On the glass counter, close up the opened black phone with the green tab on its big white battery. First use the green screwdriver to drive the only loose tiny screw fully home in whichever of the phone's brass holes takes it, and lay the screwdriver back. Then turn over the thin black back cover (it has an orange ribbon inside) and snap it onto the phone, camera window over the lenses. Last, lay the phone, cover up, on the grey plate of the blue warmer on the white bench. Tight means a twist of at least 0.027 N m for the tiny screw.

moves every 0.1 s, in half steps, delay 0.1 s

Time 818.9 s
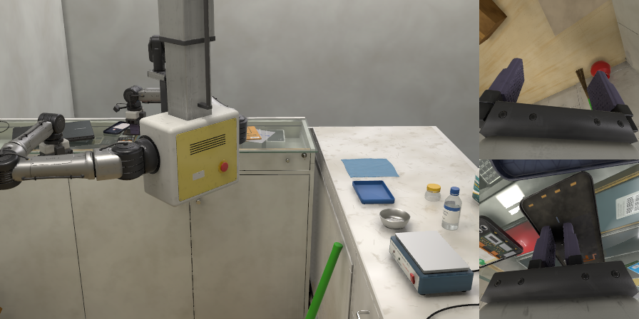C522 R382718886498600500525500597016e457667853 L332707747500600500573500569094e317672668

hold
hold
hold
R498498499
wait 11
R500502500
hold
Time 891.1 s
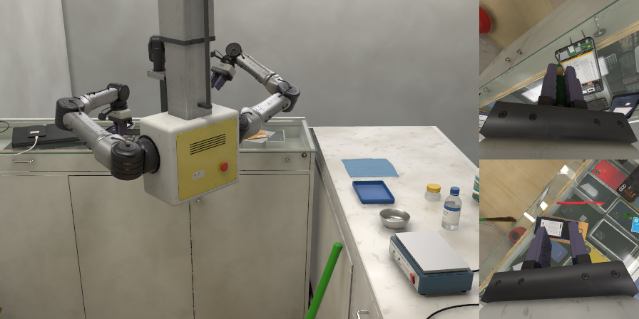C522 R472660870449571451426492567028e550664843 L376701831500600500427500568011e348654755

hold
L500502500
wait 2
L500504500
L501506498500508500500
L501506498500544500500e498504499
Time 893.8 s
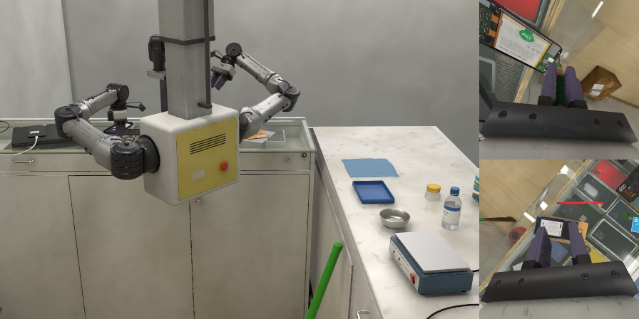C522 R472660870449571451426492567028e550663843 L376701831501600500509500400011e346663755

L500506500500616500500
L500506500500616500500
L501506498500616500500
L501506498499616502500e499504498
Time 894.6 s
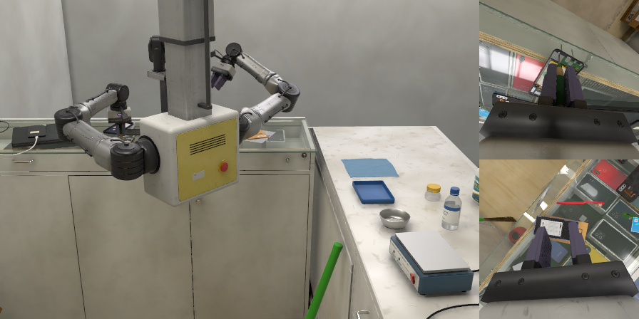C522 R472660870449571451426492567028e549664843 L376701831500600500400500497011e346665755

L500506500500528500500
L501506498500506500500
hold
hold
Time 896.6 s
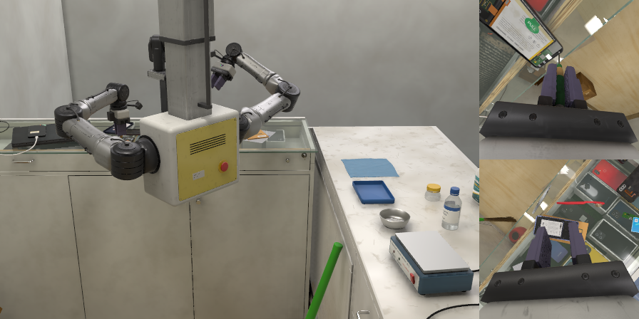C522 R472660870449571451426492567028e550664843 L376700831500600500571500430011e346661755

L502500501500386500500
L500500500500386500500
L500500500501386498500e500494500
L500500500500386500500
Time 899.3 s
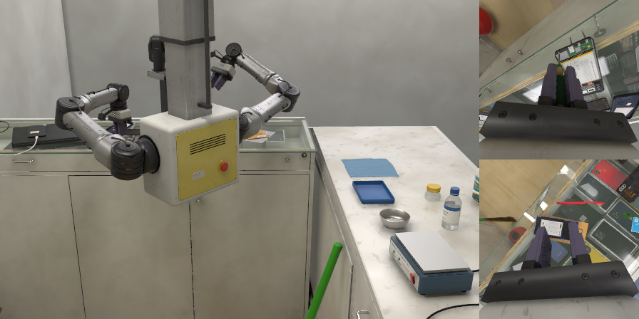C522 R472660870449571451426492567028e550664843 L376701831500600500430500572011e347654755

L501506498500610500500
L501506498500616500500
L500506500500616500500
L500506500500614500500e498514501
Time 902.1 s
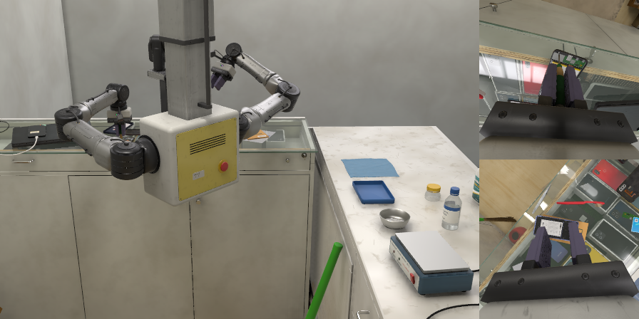C522 R472660870449571451426492567028e550664843 L376701831500600500400500505011e346664756

hold
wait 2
L500502500
L500498500500492500500
L500496500500454500500
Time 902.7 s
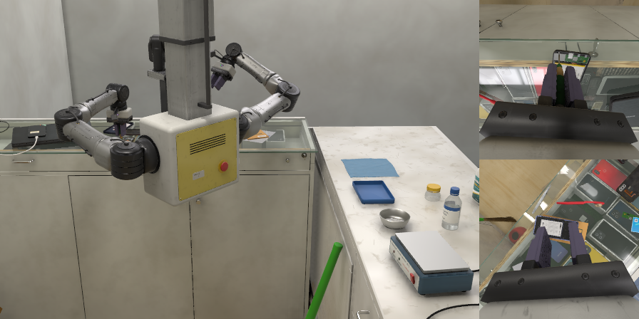C522 R472660870449571451426492567028e550664843 L376701831500600500402500518011e346665756

L500496500500414500500e501488498
L500498500500392500500
L498500499500386500500
L500500500500386500500
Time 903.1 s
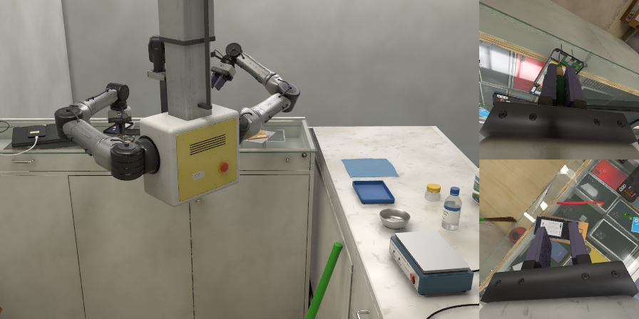C522 R472660870449571451426492567028e549664843 L376700831500600500409500458011e346663755

L500500500500386500500e500494500
L500500500500386500500
L500500500500386500500
L500502500498386499500e502494501
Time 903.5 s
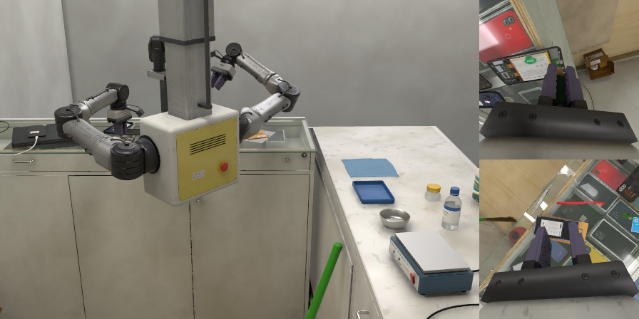C522 R472660870449571451426492567028e550664843 L376700831500600500468500405011e346663755

L501500498498386499500
L500498500500386500500
L500498500500386500500e499490496
L500500500500386500500
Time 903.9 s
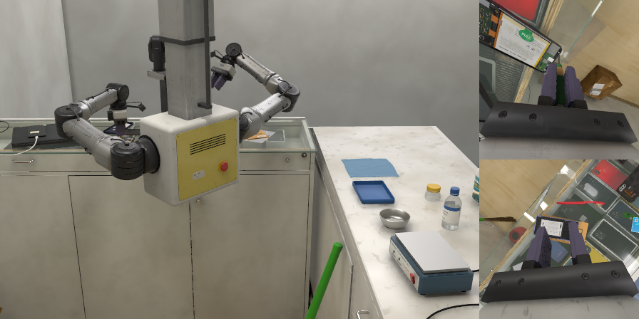C522 R472660870449571451426492567028e550664843 L376700831500600500548500412011e346661755

L500500500500386500500
L500502500500386500500
L500500500500386500500e501490498
L500500500500386500500
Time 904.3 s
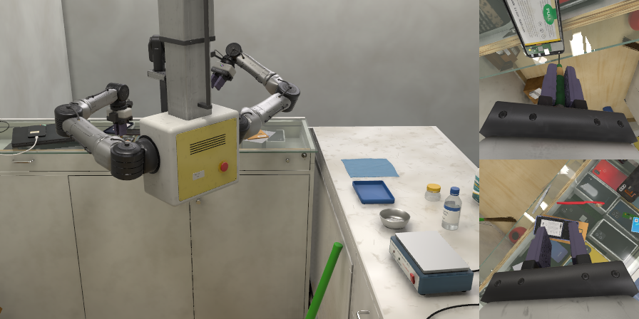C522 R472660870449571451426492567028e550664843 L376700831500600500597500474011e346660755

L500498500500386500500
L500500500500386500500e501490498
L502500501500388500500
L502500501500386500500
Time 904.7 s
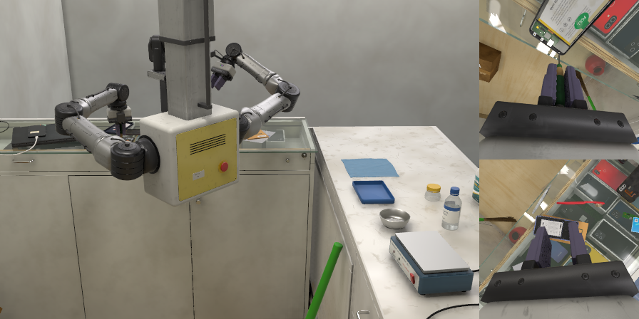C522 R472660870449571451426492567028e550663843 L376700831500600500585500553011e347658755

L500502500500386500500e502488499
L500500500500386500500
L500498500500386500500
L500500500500386500500
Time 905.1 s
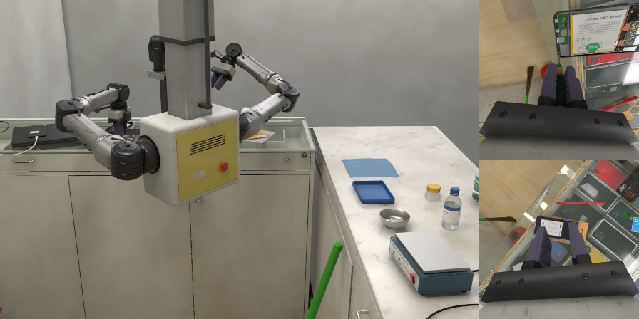C522 R472660870449571451426492567028e550664843 L376700831500600500530500595011e347656755

L500500500500386500500e502486499
L500500500500386500500
L500498500500394500500
L500500500500432500500
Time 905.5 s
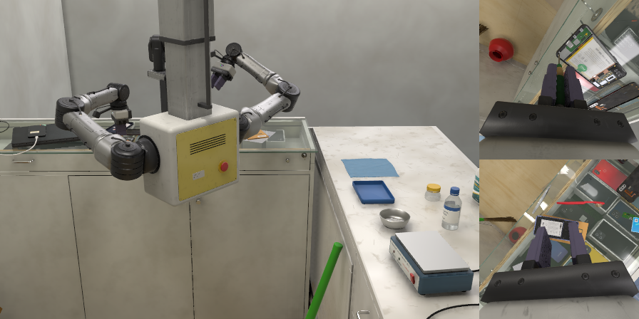C522 R472660870449571451426492567028e550664843 L376700831500600500443500582011e348654755

L500502500500472500500
hold
hold
L500502500
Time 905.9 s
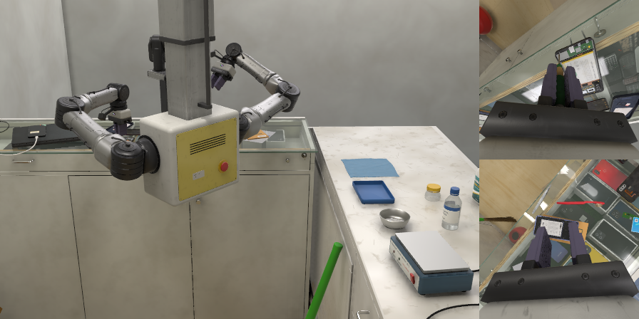C522 R472660870449571451426492567028e550664843 L376701831500600500427500568011e348653755

hold
L500502500
hold
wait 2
L500500500
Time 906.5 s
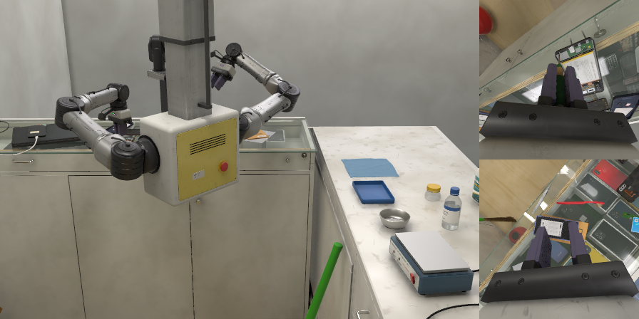C522 R472660870449571451426492567028e550664843 L376701831500600499427500568011e348654755

L499500502
hold
hold
L500502500
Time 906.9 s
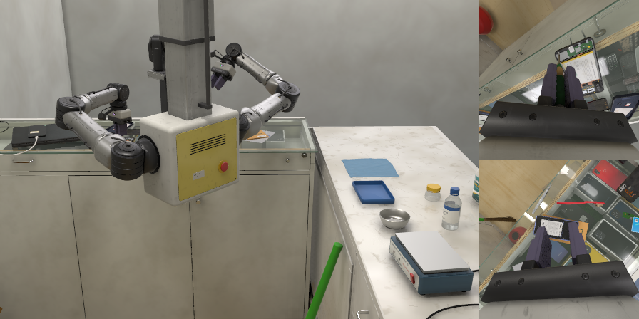C522 R472660870449571451426492567028e550664843 L376701831500600499427500568011e348654755

hold
L500502500
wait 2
L500500500
hold
L500498500
hold
L500500500
L500504500
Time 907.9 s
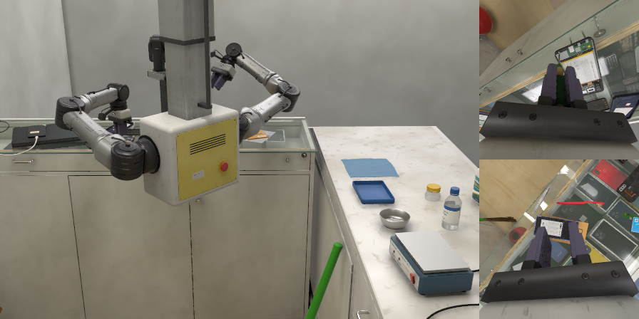C522 R472660870449571451426492567028e550664843 L376701831500600500427500568011e348654755

hold
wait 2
L500500500
Le501490496
L498498499
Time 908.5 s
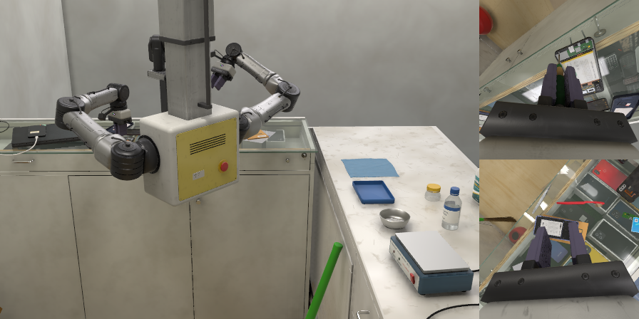C522 R472660870449571451426492567028e550664843 L376701831500600500427500568011e348653755

hold
L500502500
hold
hold
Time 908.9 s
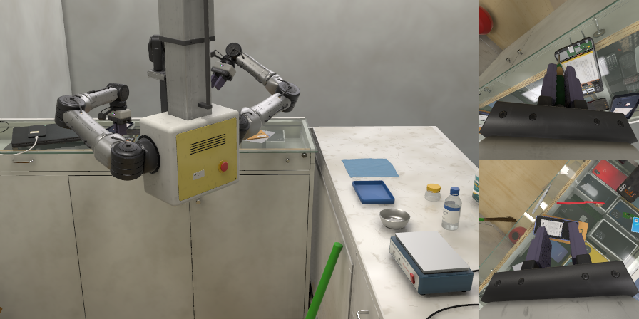C522 R472660870449571451426492567028e550664843 L376701831500600500427500568011e348652755

hold
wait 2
L500500500
hold
hold
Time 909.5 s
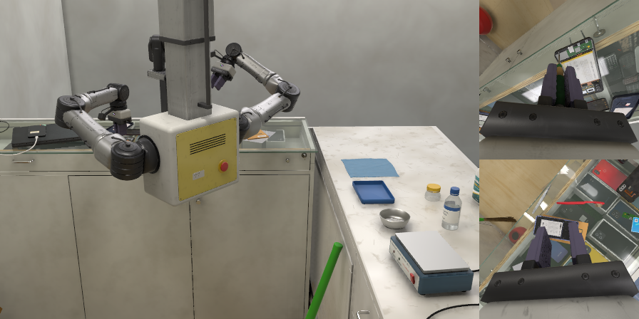C522 R472660870449571451426492567028e550664843 L376701831500600500427500568011e348652755

hold
L500502500
hold
hold
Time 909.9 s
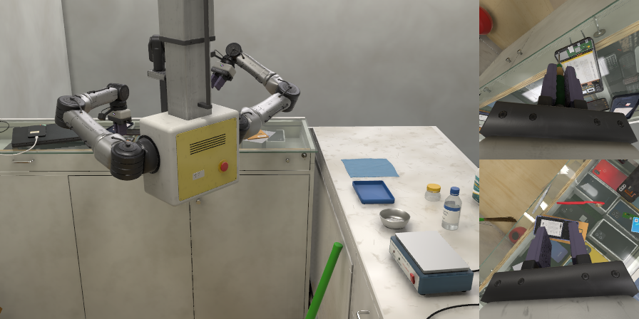C522 R472660870449571451426492567028e550664843 L376701831500600500427500568011e348653755

hold
hold
L500500500
hold
hold
L502502501
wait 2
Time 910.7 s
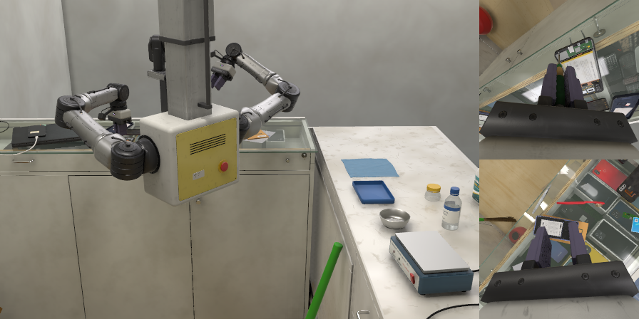C522 R472660870449571451426492567028e550664843 L376701831500600499427500568011e348653755

hold
hold
hold
L501500498
hold
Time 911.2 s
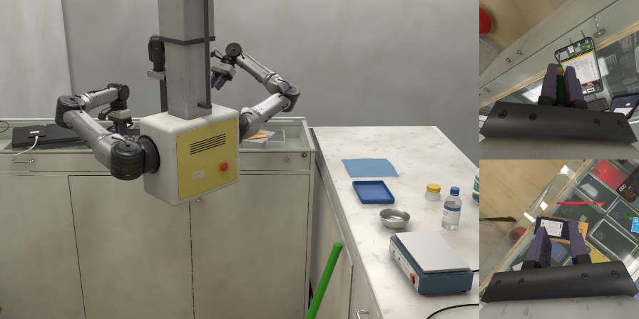C522 R472660870449571451426492567028e550664843 L376701831500600499427500568011e348652755

hold
L502502501
hold
hold
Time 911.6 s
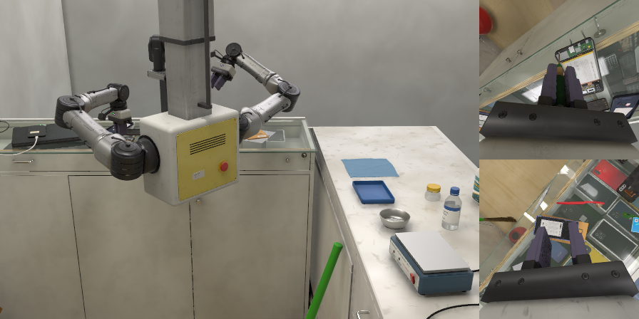C522 R472660870449571451426492567028e550664843 L376701831500600499427500568011e348652755

hold
hold
hold
L500500500
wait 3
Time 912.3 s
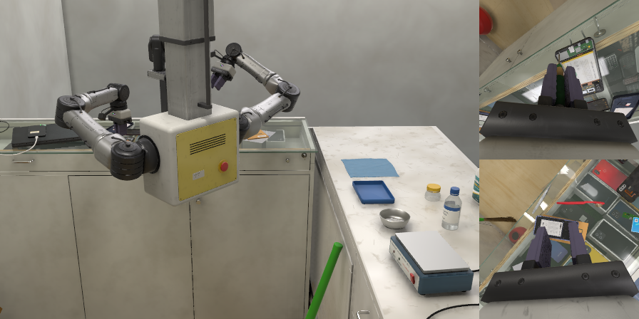C522 R472660870449571451426492567028e550664843 L376701831500600500427500568011e348653755

L499502502
hold
hold
L500502500
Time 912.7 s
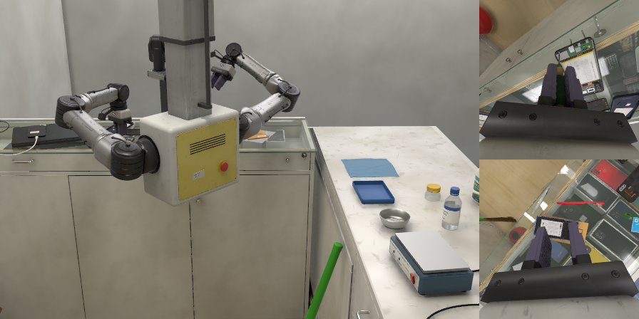C522 R472660870449571451426492567028e550664843 L376701831500600499427501568011e348653755

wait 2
L500506500
L501510498502508501500
L501510498502546501500
L501510498500586500500
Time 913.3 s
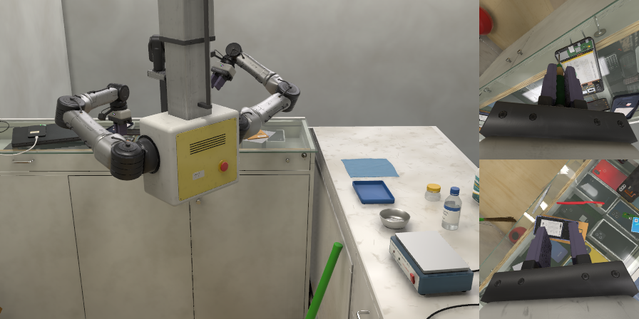C522 R472660870449571451426492567028e550664843 L376701831500600500430500572011e348653754

L500510500500608500500
L500510500500614500500e498514501
L501510498500616500500e498510501
L501510498500616500500e498512501
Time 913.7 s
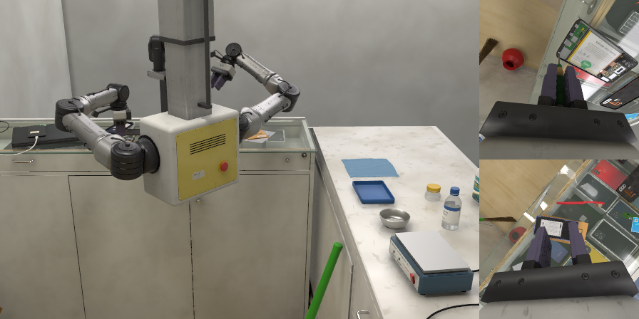C522 R472660870449571451426492567028e550664843 L376701831500600500489500599011e347655755

L500510500500614500500e498516501
L500510500500614500500e498516501
L501510498500616500500e498514501
L501510498502616501500e496516501
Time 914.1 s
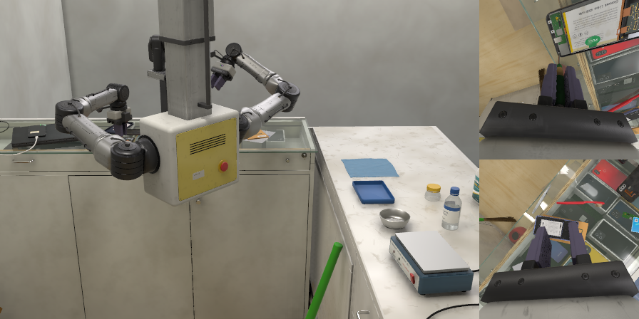C522 R472660870449571451426492567028e550664843 L376701831500600500564500577011e347657755

L500510500500616500500e498512499
L500510500500616500500
L500510500500614500500
L500510500502614501500
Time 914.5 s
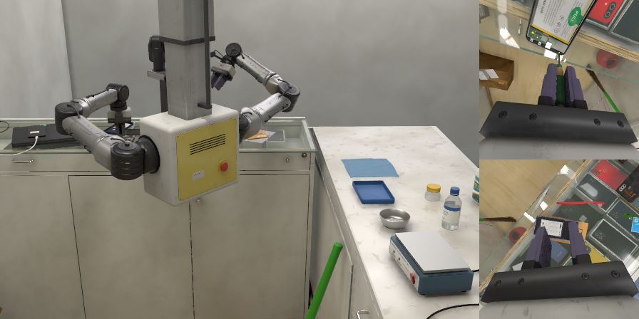C522 R472660870449571451426492567028e550664843 L376701831500600500600500505011e347659755

L500510500500616500500e498510499
L500510500500616500500e499504498
L502510501500616500500
L502510499500614500500
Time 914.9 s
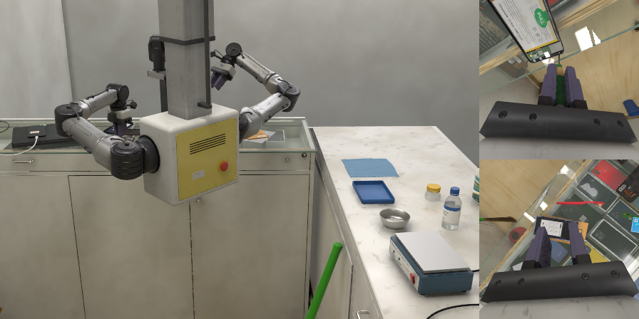C522 R472660870449571451426492567028e550664843 L376701831500600500572500431011e346660755

L502510499502614501500
L500510500500616500500e498510499
L500510500500616500500e499508502
L500510500500616500500e499510502
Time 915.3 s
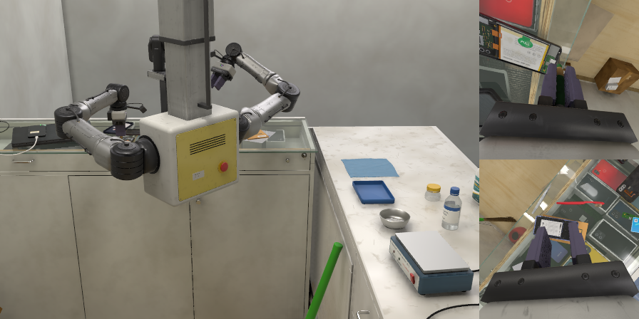C522 R472660870449571451426492567028e550663843 L376701831500600500489500401011e346662755

L501510498500616500500e499508502
L501510498500616500500e499508502
L502510499500614500500e499510502
L501510498500614500500e499508502
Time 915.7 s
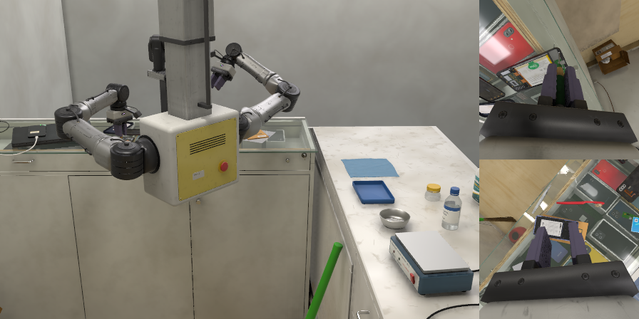C522 R472660870449571451426492567028e550663843 L376701831500600500420500440011e346663755

L501510498500614500500e499510502
L501510498500608500500e499510502
L501510498500570500500e499508502
L500510500500530500500e500504500
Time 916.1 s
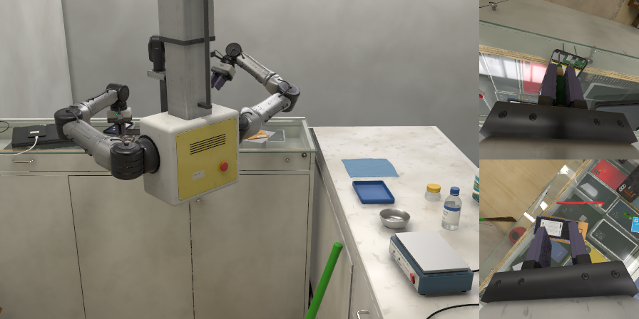C522 R472660870449571451426492567028e550664843 L376701831500600500400500505011e346664755

hold
hold
hold
hold
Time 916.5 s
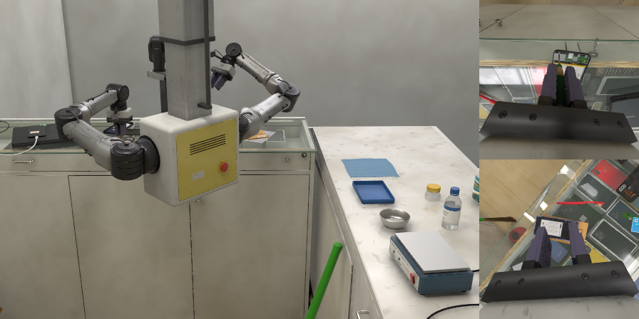C522 R472660870449571451426492567028e549664843 L376701831500600500402500518011e346664755

L500504500
L500498500500492500500
L500496500500454500500
L500496500500414500500
L500498500500392500500e500492500
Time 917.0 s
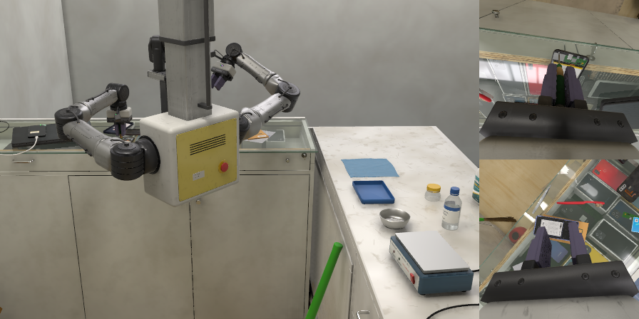C522 R472660870449571451426492567028e549664843 L376700831500600500400500496011e346664756

L500500500500386500500
L500500500500386500500
L500502500500386500500e500496500
L500500500498386499500
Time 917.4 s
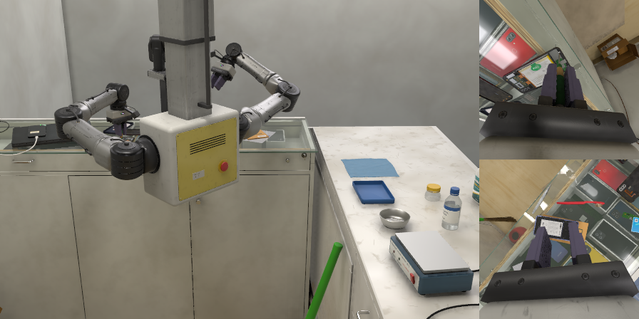C522 R472660870449571451426492567028e550664843 L376700831500600500433500425011e346663755

L500500500500386500500
L500500500500386500500e501492498
L500500500500386500500
L500498500500386500500
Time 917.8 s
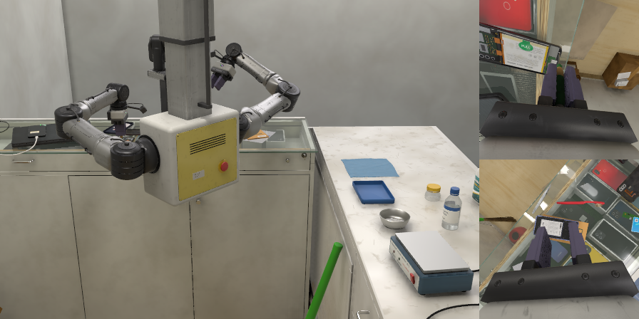C522 R472660870449571451426492567028e550664843 L376700831500600500519500402011e346661755

L500500500500386500500e500494500
L501500498500386500500
L501500498500386500500e501486498
L500502500500386500500
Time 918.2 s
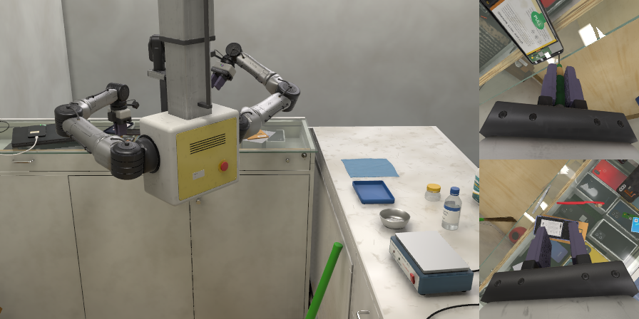C522 R472660870449571451426492567028e550663843 L376700831500600500579500438011e346660755

L500500500500386500500
L500500500500386500500
L500498500500386500500e502490501
L500500500501386498500
